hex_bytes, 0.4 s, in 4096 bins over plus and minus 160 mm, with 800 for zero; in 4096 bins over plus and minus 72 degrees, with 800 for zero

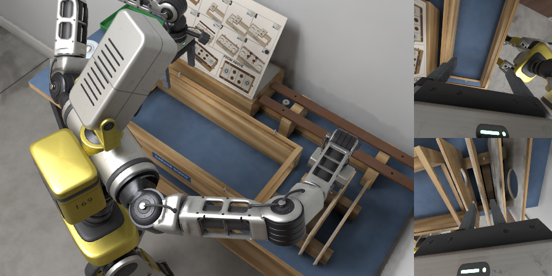R 360 1164 678, -2 100 1, 79 2 -61, 32. L -46 1021 962, 7 98 -17, -56 -10 -82, 110. Base. Camera 2208, 3 81 58, 100 -3 0

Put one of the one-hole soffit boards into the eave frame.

800800800800800800B5E6B97037A0876730853000800800800
